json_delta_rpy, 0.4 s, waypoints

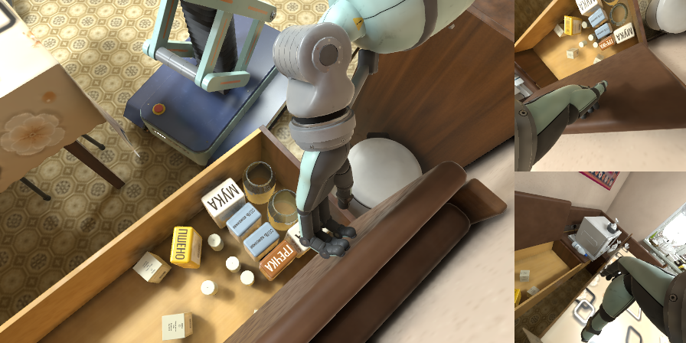R 532 9 997, 0 0 -100, 100 0 0, 96, tips 15 -12 123, 21 106 124, 4 106 125, -13 107 122. L 455 658 856, 23 95 -23, -36 30 88, 0, tips 64 -96 80, 23 -80 105, 5 -85 109, -13 -78 105. Camera 587 584 1241, -30 -21 -93, -57 82 0

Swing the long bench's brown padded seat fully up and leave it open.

{"right": {"position": {"x": 0.3, "y": 1.2, "z": -0.1}}, "left": {"position": {"x": -2.2, "y": -2.4, "z": 1.7}, "rotation": {"roll": 0.5, "pitch": -0.3, "yaw": 0.5}, "thumb": {"thumb_x": -0.4, "thumb_y": -0.3, "thumb_z": 0.0}, "index": {"index_x": 0.2, "index_y": 0.6, "index_z": 0.1}, "middle": {"middle_x": -1.0, "middle_y": 2.9, "middle_z": 4.0}, "ring": {"ring_x": -0.2, "ring_y": 0.2, "ring_z": -0.2}}}
